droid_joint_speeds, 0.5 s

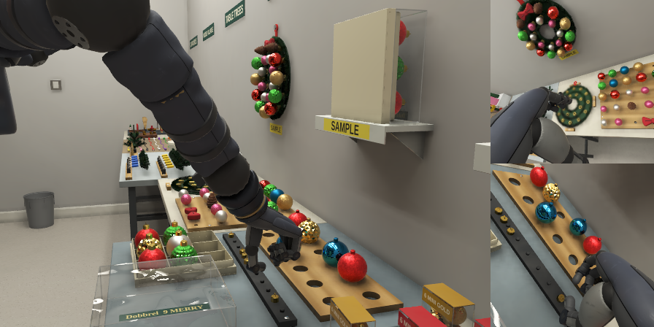R joints 56 90 -100 107 25 -22 70, 408 -479 56, 0 0 -100, 100 -10 0, 10, tips 18 29 107, 18 65 108, 7 43 74, -10 40 66, -22 39 60. L joints 91 42 -64 107 66 -97 57, 559 170 428, 0 0 -100, -100 0 0, 96, tips 15 12 123, 21 -106 124, 4 -106 125, -13 -107 122, -28 -104 102. Torso joints 764. Base. Camera -111 -965 377, 68 72 -18, 73 -69 0

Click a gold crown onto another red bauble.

[-0.12, -0.13, -0.02, -0.20, -0.32, 0.12, 0.32, 0.89, 0.000, 0.000, 0.000, 0.000, 0.000, 0.000, 0.000, 0.000, 0.000, 0.000, 0.000, 0.000, 0.000, 0.000, 0.000, 0.00, 0.00, 0.00, 0.00, 0.00, 0.00, 0.00, 0.00, 0.000, 0.000, 0.000, 0.000, 0.000, 0.000, 0.000, 0.000, 0.000, 0.000, 0.000, 0.000, 0.000, 0.000, 0.000, 0.000, 0.000, 0.000, 0.000]
